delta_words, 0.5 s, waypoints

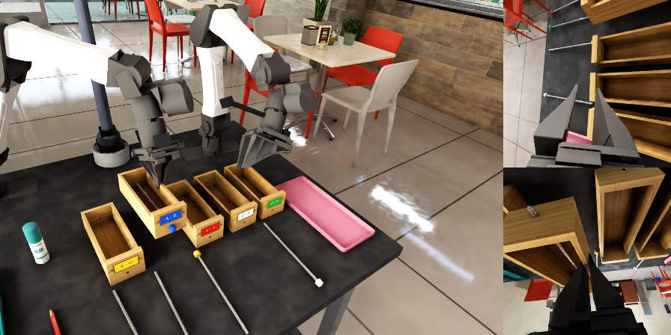R -170 474 604, 27 88 -39, 78 3 62, 6. L 17 423 635, -21 72 -66, -39 56 74, 28. Camera 1402, 5 56 83, 100 -9 0

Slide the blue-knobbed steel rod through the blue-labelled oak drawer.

R left 1 down 58 near 1 tipaway 2 cw 4 close 6 L right 0
